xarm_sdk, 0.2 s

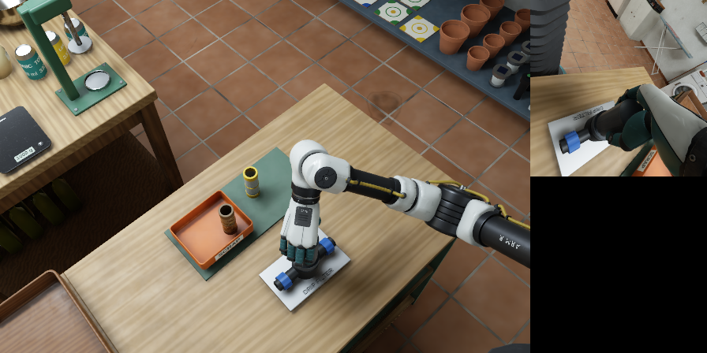R 444 -386 990, 0 0 -100, 17 99 0, 46, tips 15 17 124, 21 77 125, 4 78 125, -12 72 122, -28 73 109. Base. Camera 472 70 2012, 6 -53 -84, -100 -3 -5
arm.set_servo_cartesian([443.7, -386.1, 990.2, -179.9, -0.3, 170.4])
arm.set_gripper_position(409)
arm.move_thumb(15.2, 16.7, 124.3)
arm.move_index(21.5, 77.1, 125.2)
arm.move_middle(4.2, 78.5, 125.0)
arm.move_ring(-12.4, 71.7, 121.9)
arm.move_little(-27.9, 73.4, 109.1)
base.move(0.0, 0.0, 0.0)

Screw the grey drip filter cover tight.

arm.set_servo_cartesian([442.8, -385.9, 990.4, -180.0, -0.3, 147.4])
arm.set_gripper_position(277)
arm.move_thumb(17.3, 48.8, 115.1)
arm.move_index(20.4, 59.1, 121.9)
arm.move_middle(4.7, 66.3, 122.2)
arm.move_ring(-12.5, 71.4, 121.9)
arm.move_little(-27.9, 73.1, 109.1)
base.move(0.0, 0.1, 0.0)
